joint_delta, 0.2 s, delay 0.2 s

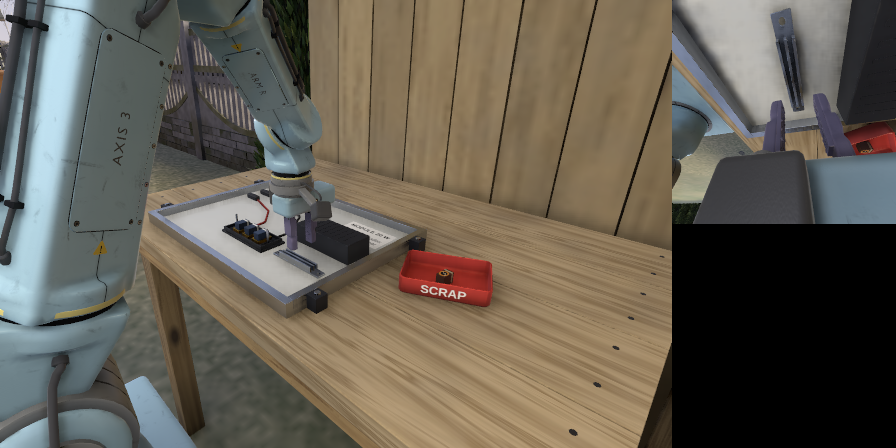R joints 6 15 31 120 -25 55 -74, 432 132 54, 0 0 -100, 100 0 0, 30. Torso joints 392. Camera 66 -336 344, 64 65 -40, 71 -70 0

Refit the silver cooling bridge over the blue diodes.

R488515496505493480525500
